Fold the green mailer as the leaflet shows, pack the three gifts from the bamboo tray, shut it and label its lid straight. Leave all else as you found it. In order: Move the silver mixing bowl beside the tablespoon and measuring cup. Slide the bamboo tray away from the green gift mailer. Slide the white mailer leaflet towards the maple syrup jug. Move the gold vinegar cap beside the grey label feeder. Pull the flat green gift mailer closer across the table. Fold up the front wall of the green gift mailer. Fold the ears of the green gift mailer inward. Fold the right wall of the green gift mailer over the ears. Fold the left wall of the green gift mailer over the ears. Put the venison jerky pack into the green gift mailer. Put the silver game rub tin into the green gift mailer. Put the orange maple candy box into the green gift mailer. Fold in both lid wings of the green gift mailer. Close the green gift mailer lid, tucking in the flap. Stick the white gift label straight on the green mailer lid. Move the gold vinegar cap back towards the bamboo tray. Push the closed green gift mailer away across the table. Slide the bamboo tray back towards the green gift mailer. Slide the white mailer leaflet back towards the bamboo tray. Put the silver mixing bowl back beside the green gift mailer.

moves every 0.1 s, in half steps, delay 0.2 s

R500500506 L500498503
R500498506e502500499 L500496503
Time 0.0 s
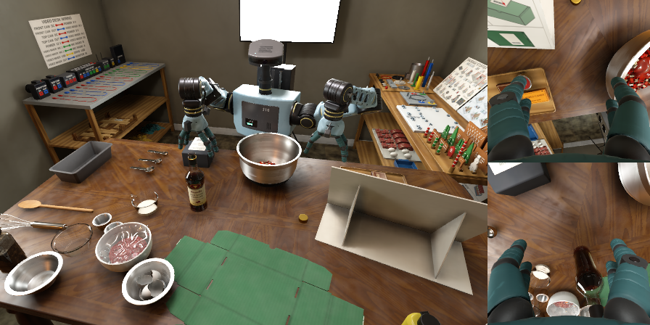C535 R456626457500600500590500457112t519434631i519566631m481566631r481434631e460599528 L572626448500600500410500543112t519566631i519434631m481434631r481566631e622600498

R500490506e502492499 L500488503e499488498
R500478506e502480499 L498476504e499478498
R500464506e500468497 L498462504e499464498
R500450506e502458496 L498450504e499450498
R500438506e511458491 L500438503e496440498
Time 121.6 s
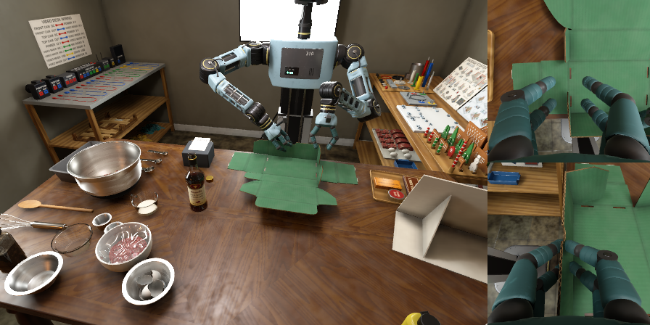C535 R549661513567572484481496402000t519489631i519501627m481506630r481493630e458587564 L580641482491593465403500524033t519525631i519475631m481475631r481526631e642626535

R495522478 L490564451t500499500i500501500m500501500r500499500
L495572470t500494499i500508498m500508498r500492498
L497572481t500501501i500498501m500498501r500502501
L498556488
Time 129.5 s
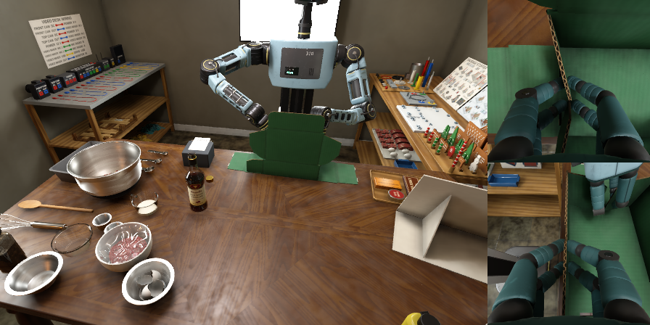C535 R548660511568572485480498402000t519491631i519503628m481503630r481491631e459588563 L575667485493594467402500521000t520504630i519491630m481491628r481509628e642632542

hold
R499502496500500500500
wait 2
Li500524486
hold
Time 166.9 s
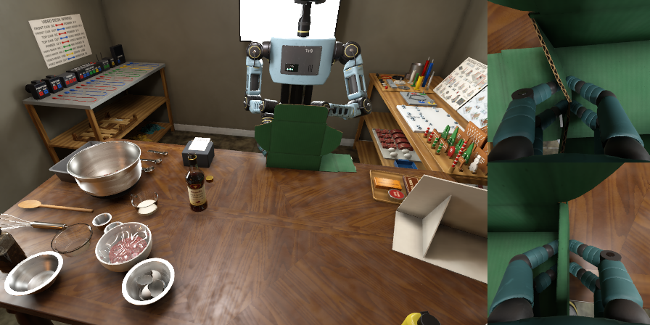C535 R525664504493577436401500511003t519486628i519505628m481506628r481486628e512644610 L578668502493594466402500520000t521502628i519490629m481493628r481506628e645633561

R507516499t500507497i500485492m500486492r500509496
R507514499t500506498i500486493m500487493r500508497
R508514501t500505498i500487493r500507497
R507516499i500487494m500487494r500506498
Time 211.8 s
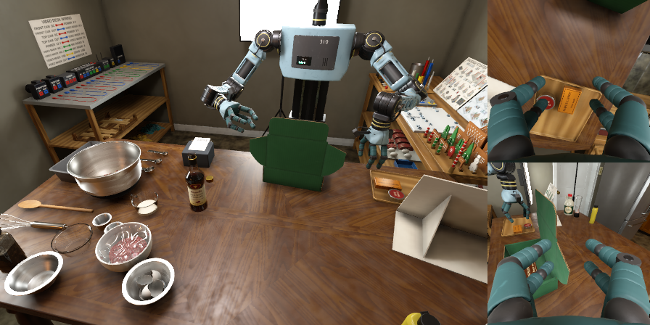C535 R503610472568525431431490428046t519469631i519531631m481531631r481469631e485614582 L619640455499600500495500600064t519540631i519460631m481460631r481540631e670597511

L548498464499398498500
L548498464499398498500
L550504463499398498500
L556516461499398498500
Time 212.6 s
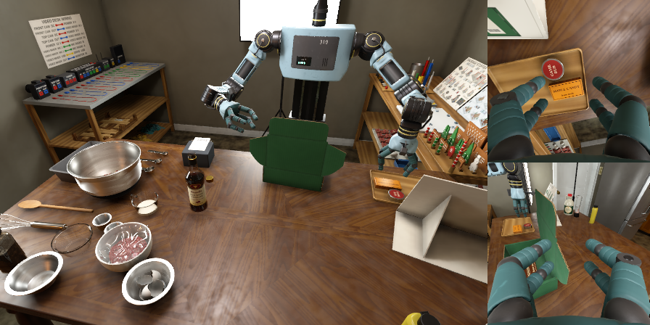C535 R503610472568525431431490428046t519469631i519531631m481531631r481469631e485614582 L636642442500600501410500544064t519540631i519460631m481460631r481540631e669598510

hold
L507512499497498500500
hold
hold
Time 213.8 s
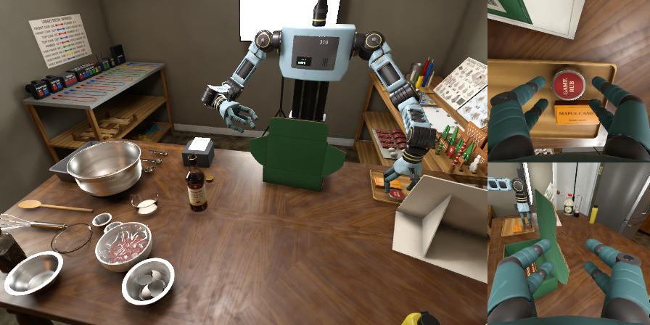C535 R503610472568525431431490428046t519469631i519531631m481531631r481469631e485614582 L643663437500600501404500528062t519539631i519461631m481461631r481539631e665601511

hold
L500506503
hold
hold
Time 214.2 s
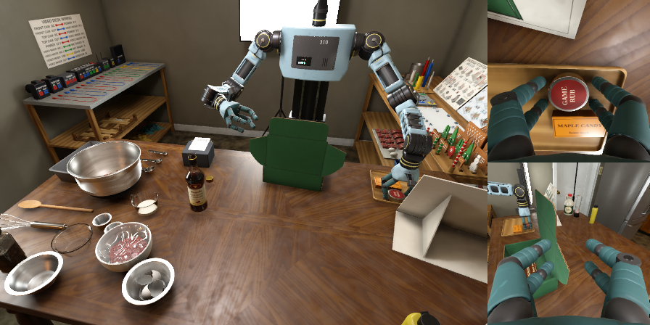C535 R503610472568525431431490428046t519469631i519531631m481531631r481469631e485614582 L643668438500600500404500529062t519539631i519461631m481461631r481539631e663603511

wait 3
L500498503
hold
hold
Lt500488500i500512500m500512500r500488500
hold
Lt500488500i500512500m500512500r500488500
L500498503t500498500i500503500m500503500r500497500
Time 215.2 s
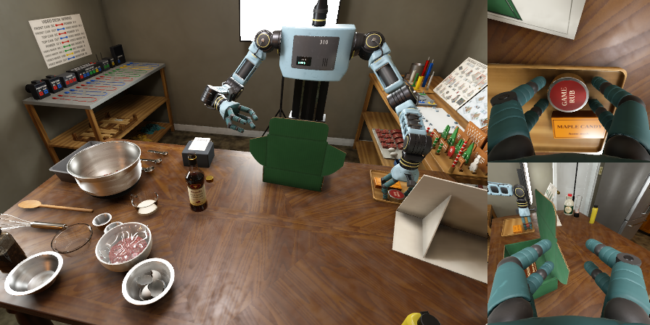C535 R503610472568525431431490428046t519469631i519531631m481531631r481469631e485614582 L643668438500600500404500529058t519537631i519462631m481463631r481537631e663603511

Lt500496499i500508498m500508498r500493498
Lt499492497i500515496m500515496r500486496
Lt499489498i500517496m500517496r500484496
Lt500490498i500515496
L500482503
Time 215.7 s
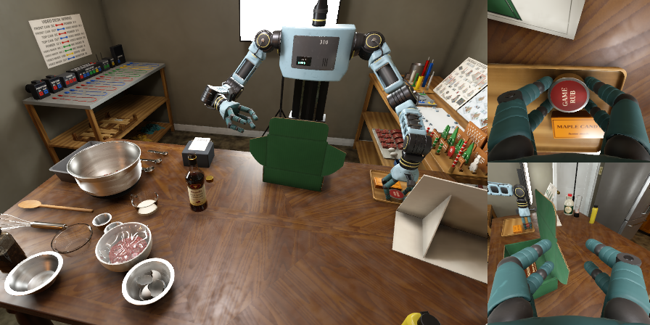C535 R503610472568525431431490428046t519469631i519531631m481531631r481469631e485614582 L643668438500600500404500529041t519529630i519471631m481471631r481529631e663603511

L500452503
L492426509500514500500m500515496
L479412518500538500500e528478500
L463418531500564500500
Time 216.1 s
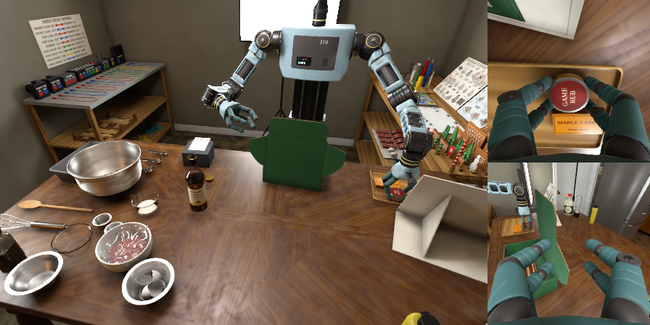C535 R503610472568525431431490428046t519469631i519531631m481531631r481469631e485614582 L643665438500600499404500529041t519528631i519471631m481471631r481529631e664602511

L450434540500584500500
L442450546502596499500
L438460547503602500500
L436464548503606500500
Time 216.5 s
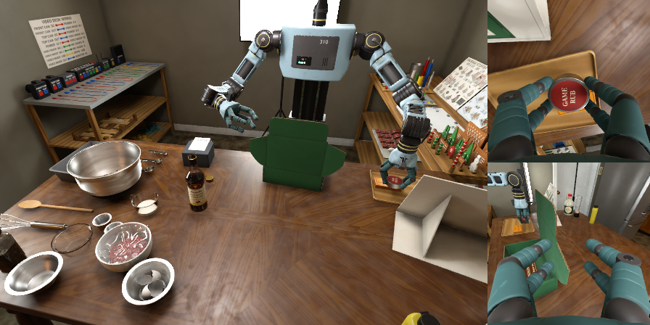C535 R503610472568525431431490428046t519469631i519531631m481531631r481469631e485614582 L637653442500600499418501557041t519528631i519471631m481471631r481529631e669600512

L436464548503606500500
L435464550503608500500
L429464552503608500500
L411466556501604502500
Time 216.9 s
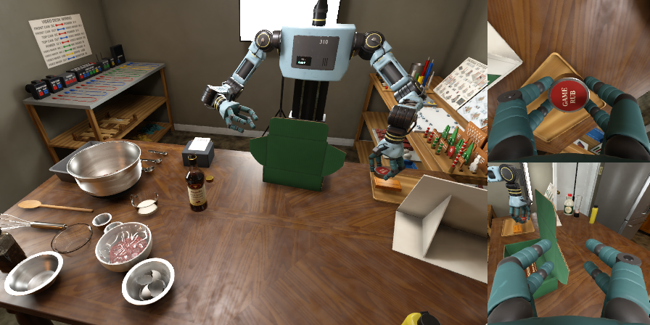C535 R503610472568525431431490428046t519469631i519531631m481531631r481469631e485614582 L628648448501600499460501592041t519528631i519471631m481471631r481529631e671599512

L384468561501598502500
L354474566501580502500
L328482566500552500500
L311490565e374516465
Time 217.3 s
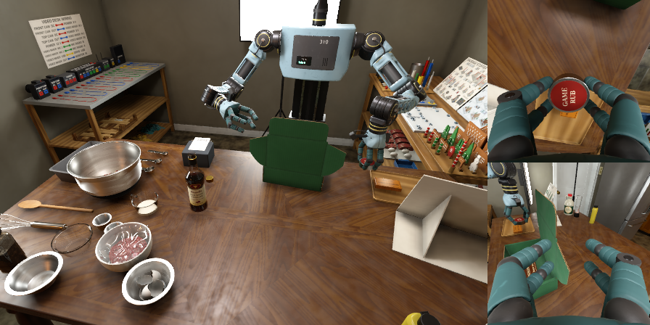C535 R503610472568525431431490428046t519469631i519531631m481531631r481469631e485614582 L614643457500600499513501599041t519528631i519471631m481471631r481529631e669598511

L302494562500510500500e356512469
L311504558
L328522553
L369550540
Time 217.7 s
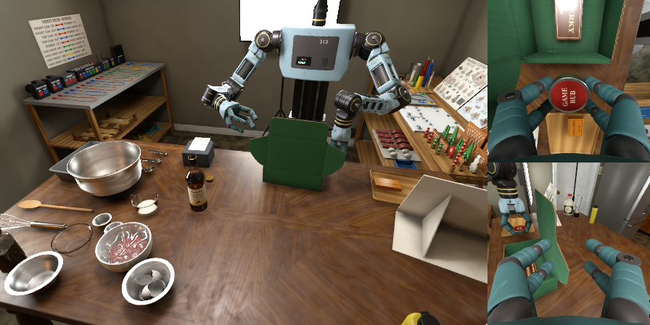C535 R502610472568525431431490428046t519469631i519531631m481531631r481469631e485614582 L581642467501600500529500596041t519528631i519471631m481471631r481529631e646601505

L421580524
L465594508
L493596501
L504584499
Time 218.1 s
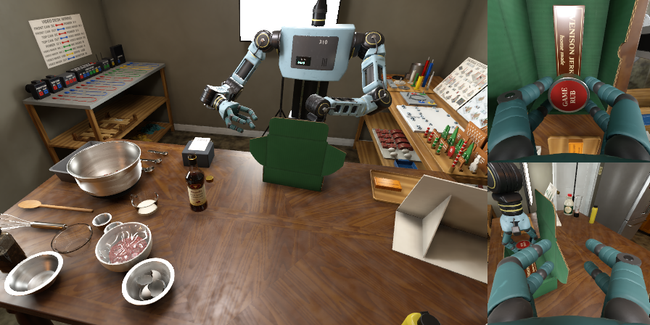C535 R502610473568525431431490428046t519469631i519531631m481531631r481469631e485614582 L565649471501600500529500596041t519528631i519471631m481471631r481529631e633602505

L507570499
L506550500
L506530500
hold
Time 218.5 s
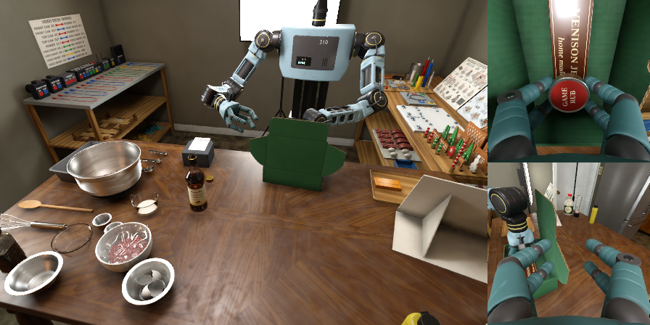C535 R502610472568525431431490428046t519469631i519531631m481531631r481469631e485614582 L565662471501600500529500596041t519528631i519471631m481471631r481529631e631605508

L503504500
hold
hold
hold
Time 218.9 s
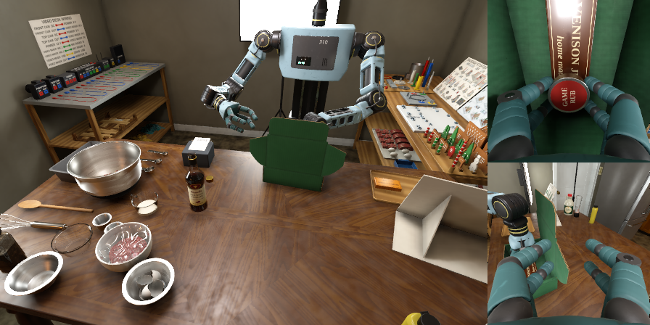C535 R502610472568525431431490428046t519469631i519531631m481531631r481469631e485614582 L565665471500600500529500596041t519528631i519471631m481471631r481529631e631606509

hold
hold
L504498502
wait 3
L503500500t499493499i500511498m500511498r500489498
Lt500498499i500504499m500504499r500496499
Lt500501500i500499500m500499500r500501500
L503500503t500503500i500497500m500497500r500503500
L503500503t500505500i500495500m500495500r500505500
Lt500513500i500488500m500488500r500513500
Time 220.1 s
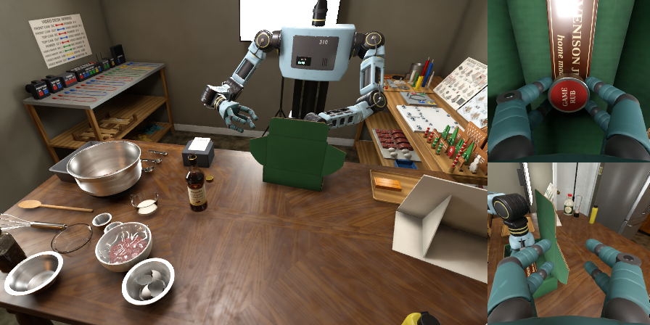C535 R502610472568525431431490428046t519469631i519531631m481531631r481469631e485614582 L565665471500600500529500596044t519530631i519470631m481470631r481530631e631606509

Lt500511500r500510500
Lt500507500i500493500m500493500
Lr500502500
hold
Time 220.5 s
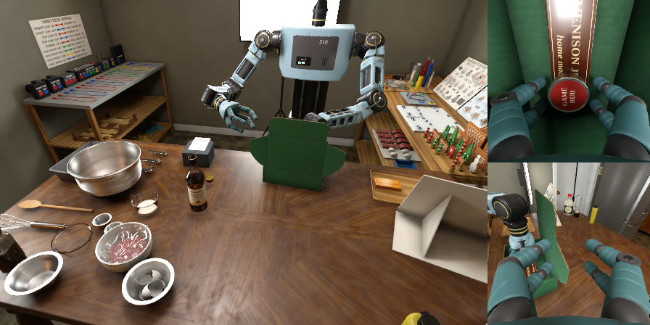C535 R502610472568525431431490428046t519469631i519531631m481531631r481469631e485614582 L565665471500600500529500596065t519541631i519460631m481460631r481540631e631606509

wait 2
L501494502
L501474502
L503446500
L504408502
L514382504e518470475
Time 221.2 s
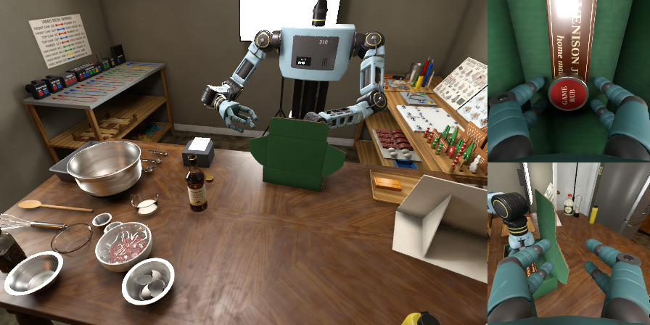C535 R502610472568525431431490428046t519469631i519531631m481531631r481469631e485614582 L565662471500600499529500596067t519542631i519459631m481459631r481541631e632606509

L554386496
L605406485
L653440473502498499500
L683464466
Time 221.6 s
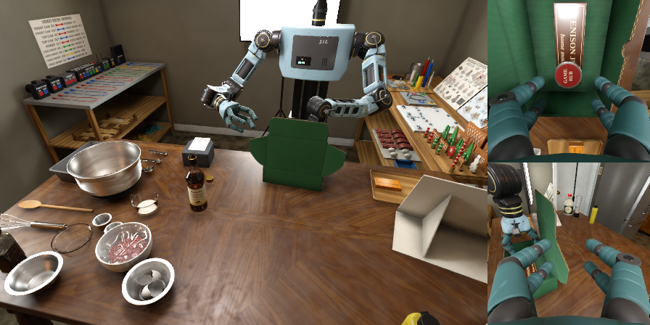C535 R502610473569525431431490428046t519469631i519531631m481531631r481469631e485614582 L570646470500600499529501596067t519542631i519459631m481459631r481541631e638603505

L699480463
L705488461502498499500
L706490462502496499500
L703494462
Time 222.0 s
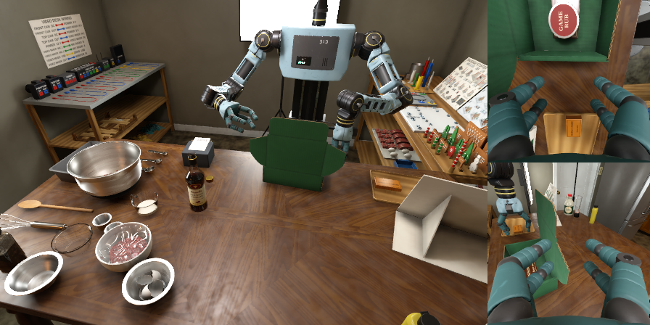C535 R503610472569525431431490428046t519469631i519531631m481531631r481469631e485614582 L594642465499600499528501596067t519542631i519459631m481459631r481541631e655601507

L696504463
L682522465500498497500
L647552470
L610574475
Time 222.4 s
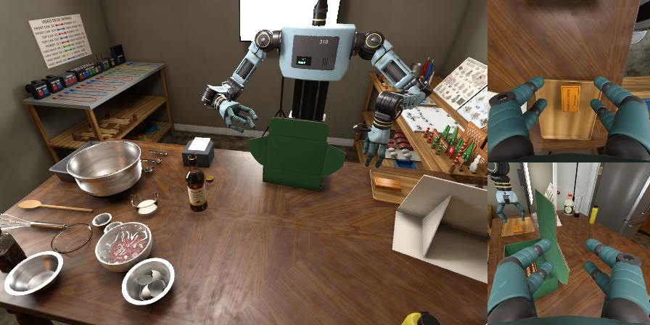C535 R503610472568525431431490428046t519469631i519531631m481531631r481469631e485614582 L625642459499600500527501596067t519542631i519459631m481459631r481541631e676596514

L567566486
L533542493
L513518500
hold
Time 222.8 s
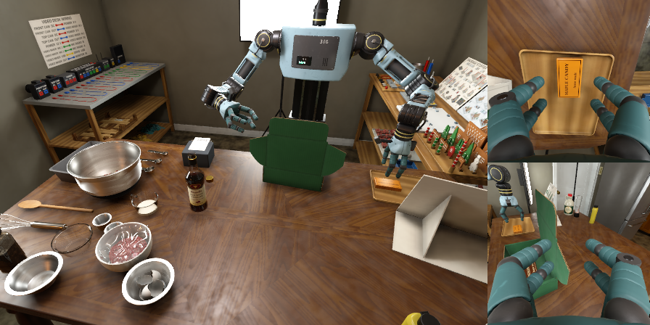C535 R503610472568525431431490428046t519469631i519531631m481531631r481469631e485614582 L642651455500600500526500596067t519542631i519459631m481459631r481541631e684593519

hold
hold
hold
hold
L498498501
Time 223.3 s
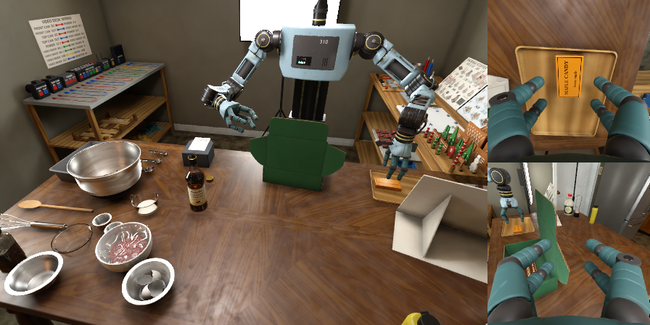C535 R503610472568525431431490428046t519469631i519531631m481531631r481469631e485614582 L643653455500600500526500596067t519542631i519459631m481459631r481541631e684593520

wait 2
L500526506i500499500m500499500r500501500e496504498
L501554507e493512501
L502578506
L501582504
L500570503
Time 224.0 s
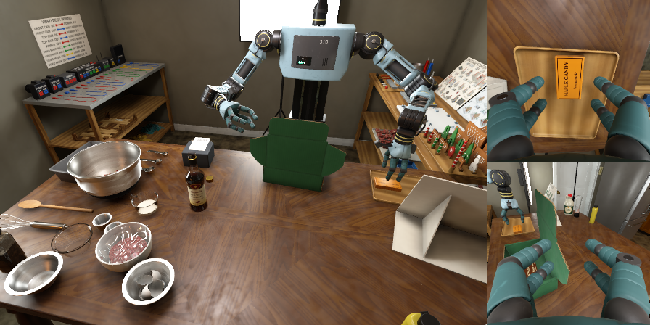C535 R503610472568525431431490428046t519469631i519531631m481531631r481469631e485614582 L642655456500600500526500596067t519542631i519458631m481458631r481542631e684594520

L500554503
L501534504
hold
hold
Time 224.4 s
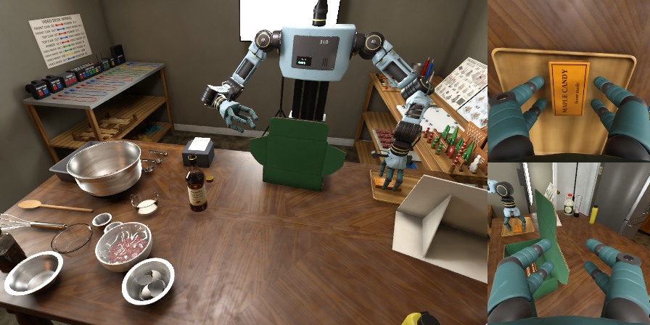C535 R503610472568525431431490428046t519469631i519531631m481531631r481469631e485614582 L642667456500600500526500596067t519542631i519458631m481458631r481542631e681597520

hold
hold
Lt499487500i500512500m500512500r500488500
hold
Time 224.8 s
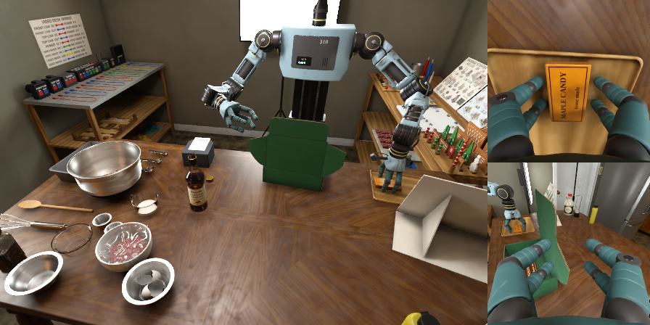C535 R503610472568525431431490428046t519469631i519531631m481531631r481469631e485614582 L643669456500600500526500597068t519542631i519458631m481458631r481542631e681598521

Lt500488500i500512500m500512500r500488500
Lt500499500i500505500m500500499r500495500
Lt500498500i500503500m500503500
Lt500494499i500510499m500510499r500491499
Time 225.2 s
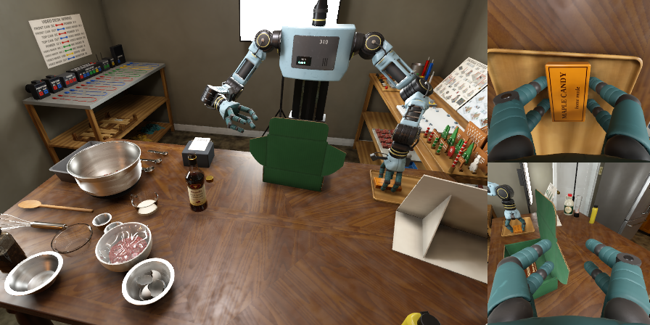C535 R503610472568525431431490428046t519469631i519531631m481531631r481469631e485614582 L643669456500600500526500596051t518532631i519465631m481466631r481533631e681598521

Lt500489498i500517497m500518497r500485497
Lt500488497i500519496m500518496r500483496
L500484503
L500454503t500489498
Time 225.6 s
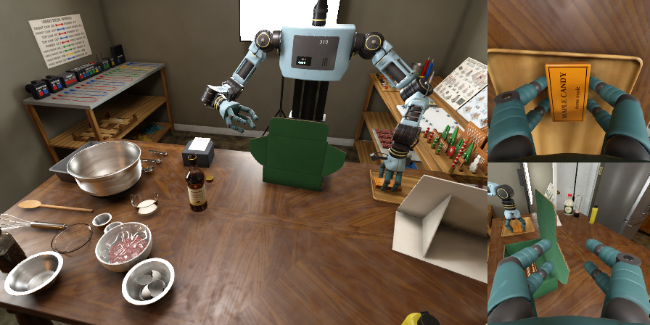C535 R503610472568525431431490428046t519469631i519531631m481531631r481469631e485614582 L643669456500600500526500596049t519531631i519466631m481467631r481532631e681598521

L493418504
L478388508
L446374517
L411372528500502500500
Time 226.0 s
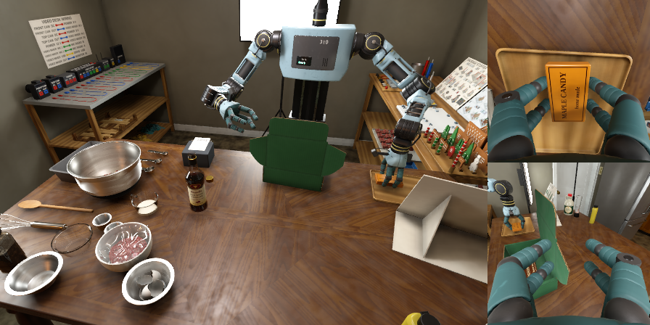C535 R503610472568525431431490428046t519469631i519531631m481531631r481469631e485614582 L642662456500600499526501596048t519531630i519466631m481467631r481532631e682596521

L371394536
L339430542
L317462544502502499500
L306482546
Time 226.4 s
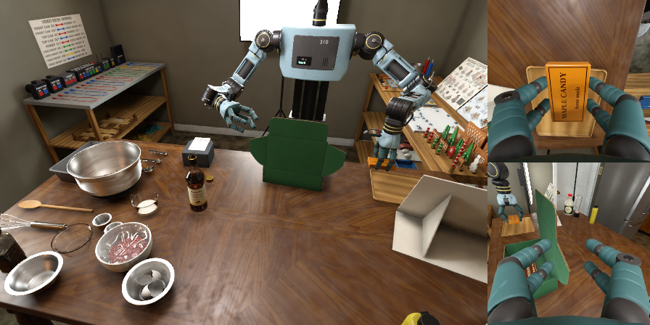C535 R503610472568525431431490428046t519469631i519531631m481531631r481469631e485614582 L629644459500600499527501596048t519531630i519467631m481467631r481532631e681594517

L302490547500502500500
L300494548
L301496550498502501500e345512465
L301496550
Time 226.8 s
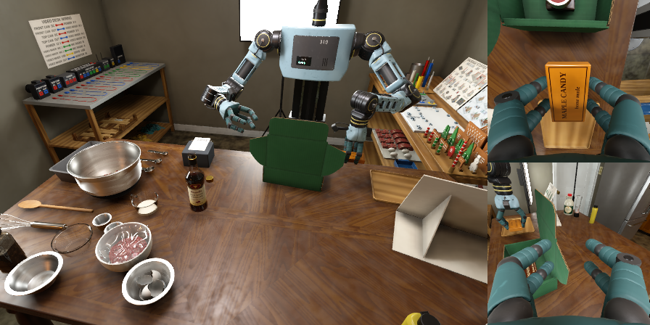C535 R503610472568525431431490428046t519469631i519531631m481531631r481469631e485614582 L599642466501600500527500596048t519531630i519467631m481467631r481532631e664600510

L302496547
L302498547500502503500
L317510544
L348532537
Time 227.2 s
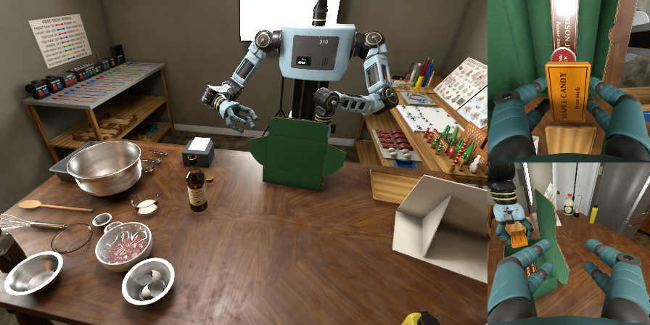C535 R502610472568525431431490428046t519469631i519531631m481531631r481469631e485614582 L565642473501600500528500596048t519531630i519467631m481467631r481532631e633601505

L393562525497502503500
L442588512
L480598504
L499594498
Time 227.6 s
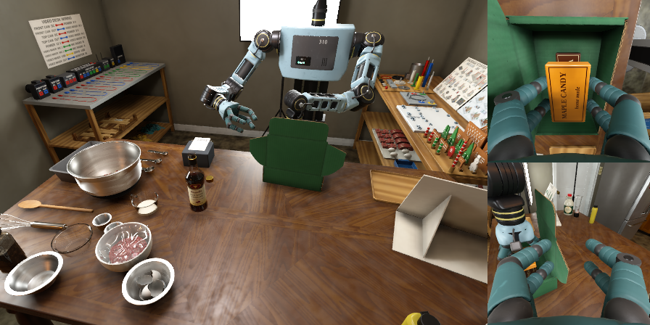C535 R502610473568525431431490428046t519469631i519531631m481531631r481469631e485614582 L545647477501600500529499596048t519531630i519467631m481467631r481532631e617599507

L506582498
L504568499
L506550500
hold
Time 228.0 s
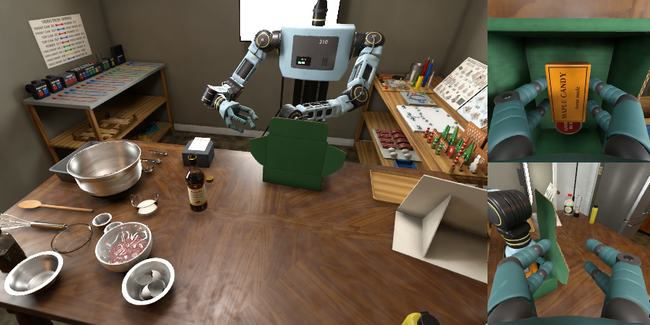C535 R502610472568525431431490428046t519469631i519531631m481531631r481469631e485614582 L544661477501600500529500596048t519531630i519467631m481467631r481532631e612601511

hold
hold
hold
hold
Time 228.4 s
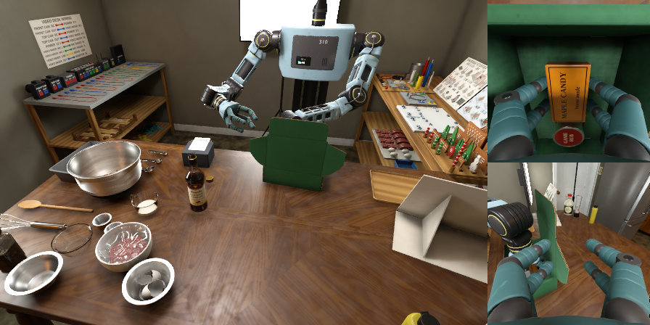C535 R502610472568525431431490428046t519469631i519531631m481531631r481469631e485614582 L544666477500600499529500596048t519531630i519467631m481467631r481532631e612602512

hold
hold
hold
L506498500
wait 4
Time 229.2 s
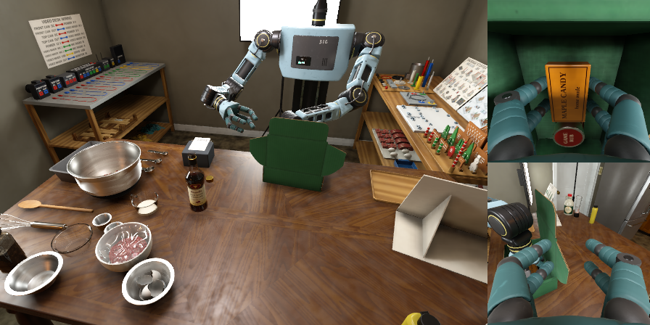C535 R502610472568525431431490428046t519469631i519531631m481531631r481469631e485614582 L544666477500600499529501596048t519531630i519467631m481467631r481532631e612602512

Rt500510500i500495500m500490500r500505500 L503500503t500495500i500509499m500509499r500492499
Lt500499500i500499500m500499500r500499500
Rt500504500i500495500m500496500r500505500 Lt500502500i500498500m500498500r500502500
Rt500503500i500495500m500496500r500505500 L504500502t500504500i500496500m500496500r500504500
Ri500495500r500505500 Lt500508500i500494500m500494500r500508500
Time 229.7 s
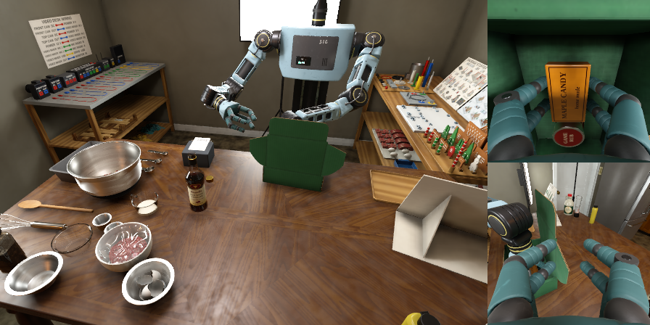C535 R502610472568525431431490428034t519477631i519528631m481524631r481473631e485614582 L544666477500600499529501596051t519532631i519465631m481466631r481533631e612602512

Rt500501500i500497499r500503499 Lt500507500i500494500m500494500
Rt500508498i500487497m500488497r500512497 Li500497500m500496500
Rt500503500i500494499m500495499r500506499 Lm500499500r500502500
Rt500508498i500488497m500489497r500512497
